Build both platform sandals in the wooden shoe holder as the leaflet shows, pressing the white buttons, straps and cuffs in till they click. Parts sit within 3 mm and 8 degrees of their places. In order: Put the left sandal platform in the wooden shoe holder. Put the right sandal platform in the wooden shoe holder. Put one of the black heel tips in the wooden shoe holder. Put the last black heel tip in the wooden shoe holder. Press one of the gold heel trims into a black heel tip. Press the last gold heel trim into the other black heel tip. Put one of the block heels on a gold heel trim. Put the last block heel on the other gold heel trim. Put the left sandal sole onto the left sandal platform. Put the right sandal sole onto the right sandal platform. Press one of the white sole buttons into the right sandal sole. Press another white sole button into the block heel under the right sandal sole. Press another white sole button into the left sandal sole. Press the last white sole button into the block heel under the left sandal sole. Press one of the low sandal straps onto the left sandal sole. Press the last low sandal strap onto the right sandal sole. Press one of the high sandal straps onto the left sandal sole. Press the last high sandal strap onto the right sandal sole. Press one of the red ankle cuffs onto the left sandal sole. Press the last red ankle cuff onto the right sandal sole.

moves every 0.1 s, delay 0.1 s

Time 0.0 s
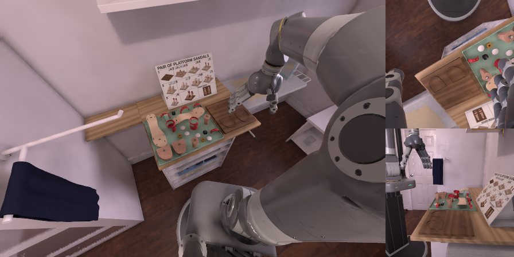C555 R567609355500600500401500514152t500408676i530590678m500590678r470590678e547521261

hold
Ri500503499r500503499
Ri500513494r500513494
Ri500520490r500520490
Ri500528483r500528483
Ri500521485r500521485
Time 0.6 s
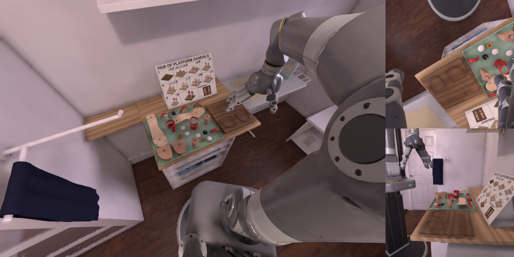C555 R567609355500600500401500514152t500408676i530606671m500590678r470606671e547521261

Ri500511491r500511491
Ri500505496r500505496
Ri500509492r500509492
Rt500501500i500507494m500499500r500507494
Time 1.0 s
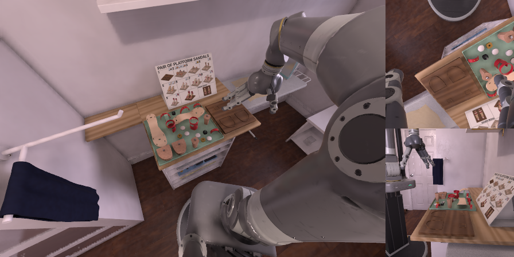C555 R567609355500600500401500514152t500407676i530619662m500590678r470619662e547521261

R497502500500504500500t500509500m500491500
R493506499500510500500t500512500m500488500
R485511498500520500500t500511499m500489499
R478514497500531500500t500509499m500490499
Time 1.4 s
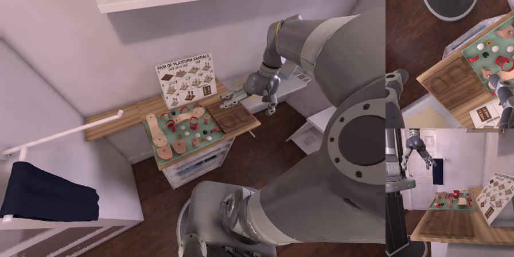C555 R565611355500600500403500526139t500417676i530625657m500579679r470625657e546521260

R474516496500536500500t500508500m500489500
R472516496500537500500t500507500m500488500
R473517496500538500500t500507500m500488500
R474518497500537500500t500507500m500490500
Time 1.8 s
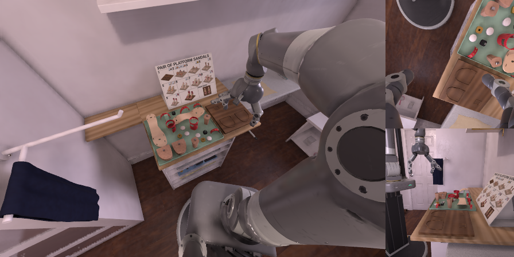C555 R553618353501600500432501573117t500426676i530625657m500566678r470625657e545521259

R474519497500536500500t500507500m500495500
R474520497500536500500t500508500m500497500
R474520496500536500500t500509500
R474520496500536500500t500504501i500499501m500487500r500499501
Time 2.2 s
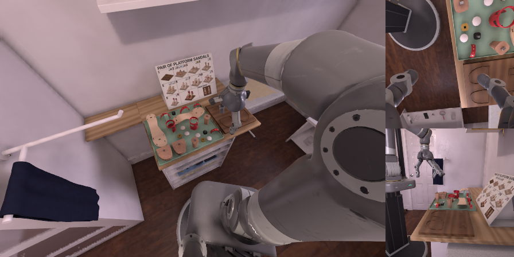C555 R542627352501600499482502598102t500434676i530625657m500559678r470625657e545521261

R474521496501535500500t500502499i500500499m500499500r500500499
R475521497501535500500t500502499m500502500
R476521497500534500500t500503499
R476521497500534500500i500503497r500503497
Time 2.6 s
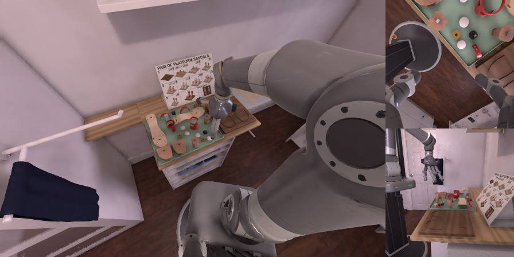C555 R530636350501600498536501593095t500438676i530621660m500556678r470621660e545521265

R476521497501534500500i500503497r500503497
R476520496501533499500i500503497r500503497
R476520497501533499500
R476520497501534500500i500503497r500503497
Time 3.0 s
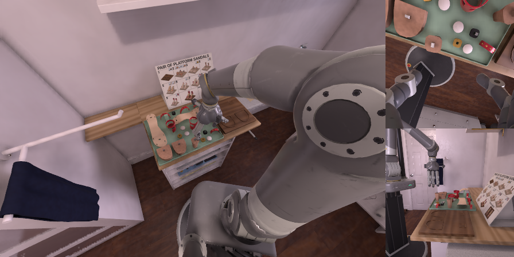C555 R520646349502600498578500563095t500439676i530619662m500558678r470619662e545522271

R476520497500534500500i500506495r500506495
R476519496500534500500
R475519497501535500500i500507493r500508493
R475519497501535499500i500503497r500503497
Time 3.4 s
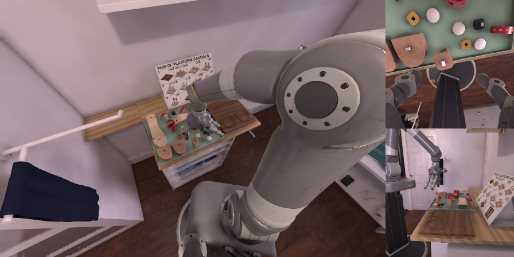C555 R509655347501600497599499514095t500439676i530623659m500558678r470623659e544523280

R475518497501534499500i500502498
R475517497501535499500
R474515496501536500500i500505496
R474515496501537500500
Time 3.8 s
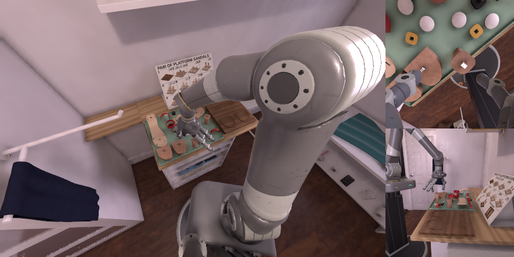C555 R497663346502600497592497461095t500439676i530622659m500558678r470624657e540526288

R479511497501530499500i500502498
R487506499500518500500
R493503499500510500500
R495503499501508500500e499502504
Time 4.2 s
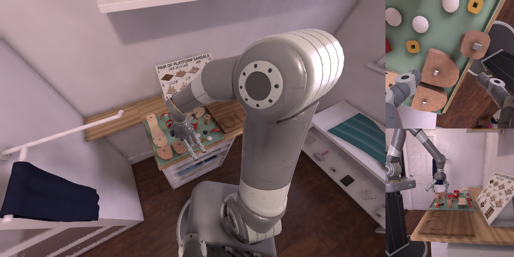C555 R490667345502600497570496429095t500439676i530625656m500558678r470624657e534528293

R494503499501508500500
R494503499500509500500e492501500
R494503499500509500500e484501495
R493503499500509500500e480501492
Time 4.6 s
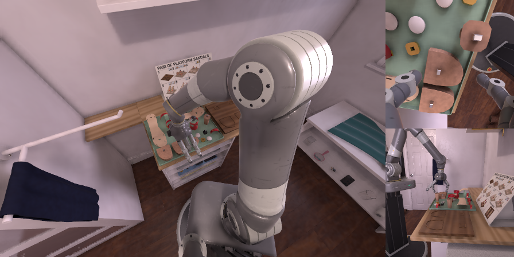C555 R487668344502600497560497420095t500439676i530625656m500558678r470624657e532529294

R493502499500509500500e478501490
R494503499500509500500e476501489
R494503499500508500500e477502489
R496502499500505499500e486502493
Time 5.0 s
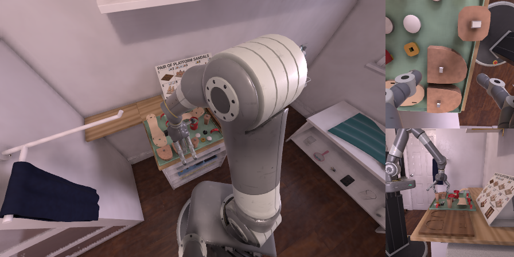C555 R484670344501600496548496412095t500439676i530625656m500558678r470624657e522530290

R499500500e495501497
hold
hold
R499508500
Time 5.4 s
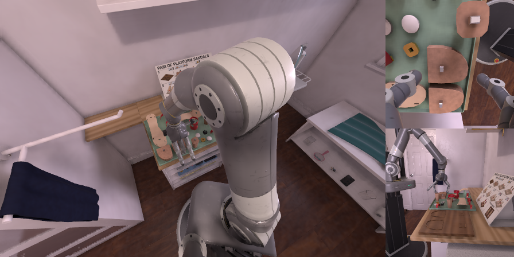C555 R483670344502600496545496411095t500439676i530625656m500558678r470624657e518530288

R499516501
R500519501500501500500e488507507
R501518501t500504500m500496500e486507504
R500513499t500505500m500495500e488505502
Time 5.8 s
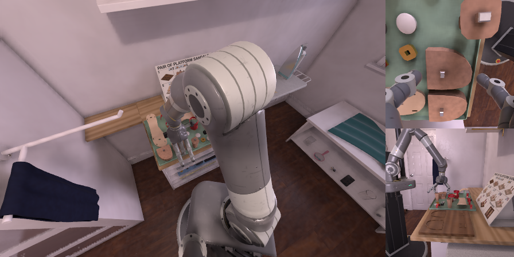C555 R483676344502600496544496410095t500440676i530625656m500558678r470624657e515532290

R500507500m500495500e493503501
R501503500t500503500m500495500e497501500
R501501500t500502500m500495500
R500500500t500505500m500495500
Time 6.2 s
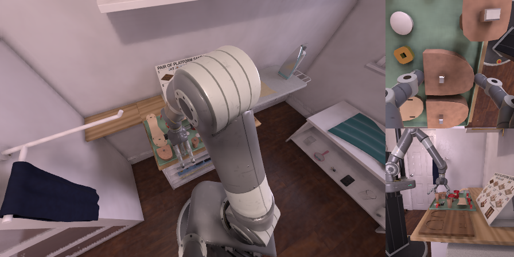C555 R483679344502600496544496410085t500444676i530625656m500552678r470624657e511534291

Rt500501500m500499500
Rt500506500i500497503m500491499r500497502
Rt500511500i500493506m500481498r500493506
R500498500t500515499i500493506m500475497r500492506
R500495500t500515499i500492506m500477497r500492506e499498494
